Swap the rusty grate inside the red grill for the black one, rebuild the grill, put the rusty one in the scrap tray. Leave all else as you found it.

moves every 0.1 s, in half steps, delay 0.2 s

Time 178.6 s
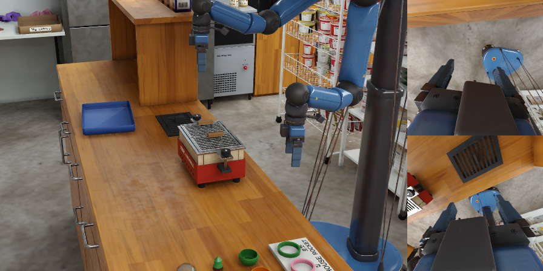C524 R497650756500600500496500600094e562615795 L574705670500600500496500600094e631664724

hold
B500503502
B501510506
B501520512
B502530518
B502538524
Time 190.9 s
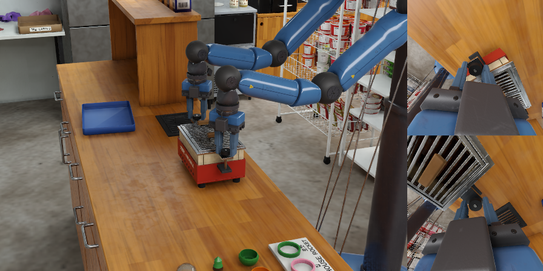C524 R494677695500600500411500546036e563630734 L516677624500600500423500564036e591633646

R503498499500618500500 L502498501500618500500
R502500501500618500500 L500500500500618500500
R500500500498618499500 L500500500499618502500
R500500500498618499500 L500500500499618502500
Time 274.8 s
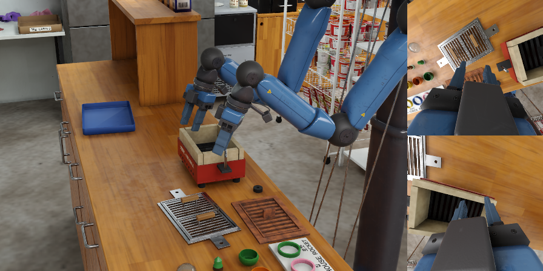C524 R486673663470595491428484568042e568659701 L510665599468595495530515594042e597653612

R470512417518444490500 L503544413494540478500
R475524417516442489500 L502558422494540483500
R483540423514442488500 L501566428497538486500
R493554430512442488500 L500568433498538487500
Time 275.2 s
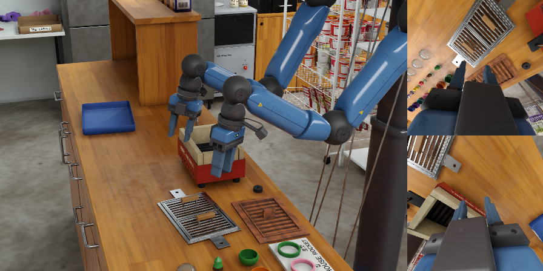C524 R478676642483598495404484524042e551647686 L510675577486599496561511578042e589646601

R502564438511442490500 L502570434500538488500
R506572443509444489500 L502572434499536490500
R509570450507450488500 L501564440501534491500
R507560457503458490500 L500554449501530491500
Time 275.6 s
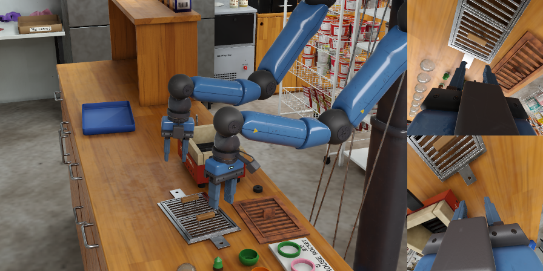C524 R477688629492600498401492485042e546641679 L511688564494600499580505560042e587643596

R506544471501470494500 L499542462500522496500
R504530486500486496500 L500528481499512497500
R502516497498496499500 L500514496
R500506500499498502500 L499504502
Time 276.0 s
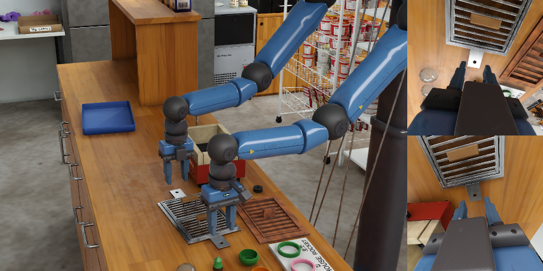C524 R479700621500600500409500458042e541632671 L510700554500600501590500544042e583637589

L501500503499500502500
R500500500500500500500
R500500500
hold
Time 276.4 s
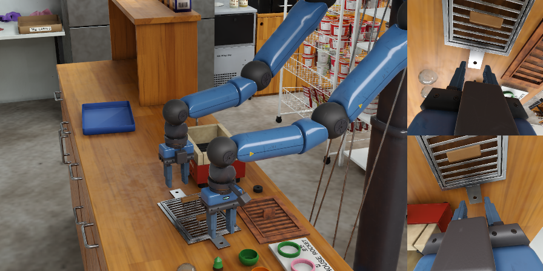C524 R479701621500600500410500457042e541631670 L510701554500600500590500543042e582636589

hold
hold
hold
R501498503
hold
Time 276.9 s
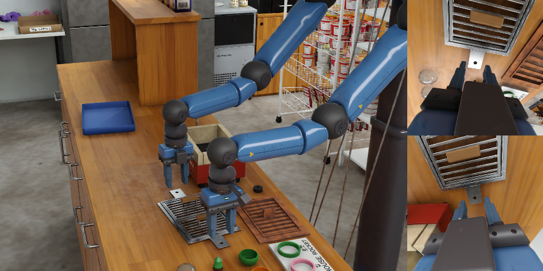C524 R479701621500600500410500457042e541631670 L510701554500600500590500543042e582636589

hold
hold
R502518501500500500510 L502516501500500500510
R502534501 L503534502
R502538501 L503538502
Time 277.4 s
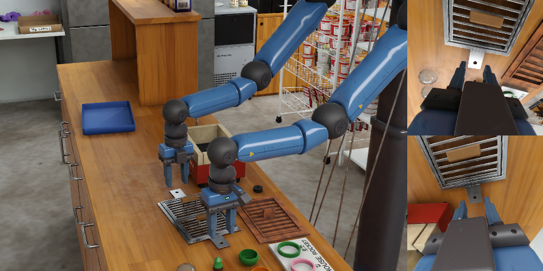C524 R479701621500600500410500457042e541631670 L510701554500600500590500543042e582636589

R500532500 L500532500
R500520500 L500520500
hold
hold
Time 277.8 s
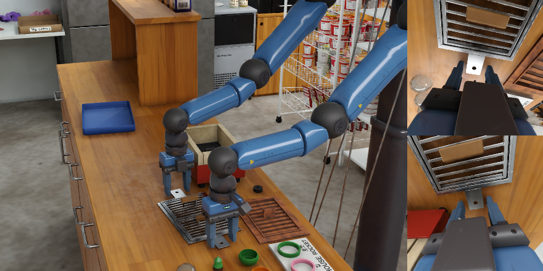C524 R479709621500600500410500457052e539629669 L511709554500600500590500543052e582635588

hold
hold
hold
hold
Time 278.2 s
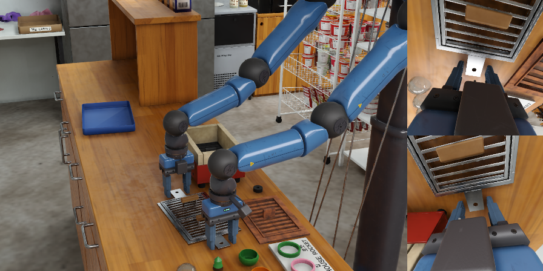C524 R479710621500600500410500457052e539628669 L511710554500600500590500543052e582635588

hold
R500500500
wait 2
R498500499500500500460 L500500500500500500460
R498500499500500500460 L500500500500500500460
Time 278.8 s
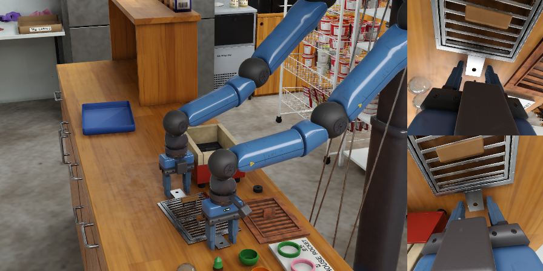C524 R479710621500600500410500457052e539628669 L511710554500600500590500543052e582635588

R500500500500500500460 L500500500500500500460
hold
hold
R500500500500500500460 L500498500500500500463
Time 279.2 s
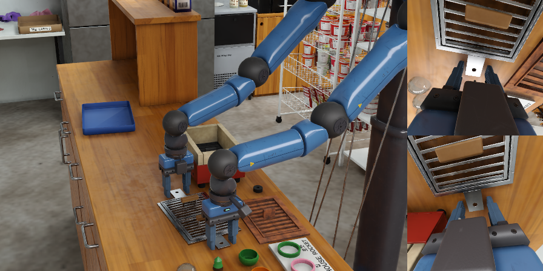C524 R479710621500600500410500457048e538627669 L511710554500600500590500543044e582635588

hold
hold
R500498500 L499496502
R502484501 L499484502
R500464500 L500464500
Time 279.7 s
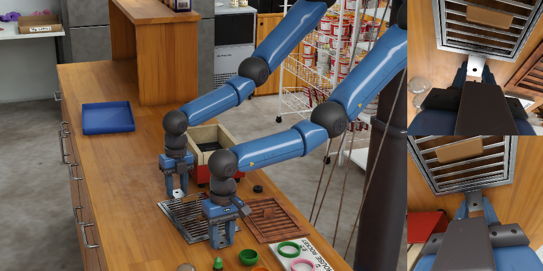C524 R479710621500600500410500457036e538627669 L511710554500600500590500543036e582635588

R499434497 L500432500
R503412499 L502406501
R505396503 L502396504
R505392503 L504394505
